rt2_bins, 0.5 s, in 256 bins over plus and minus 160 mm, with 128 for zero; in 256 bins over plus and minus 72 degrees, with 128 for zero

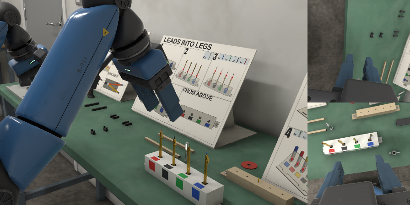R 502 -98 212, 49 3 -87, 7 -100 0, 60. L 408 302 158, 43 7 -90, 90 -2 43, 22. Base. Camera 153 -605 416, 52 80 -30, 84 -54 0

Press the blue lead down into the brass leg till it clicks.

0 126 129 129 128 127 128 0 128 128 128 128 128 128 196 128 128 128
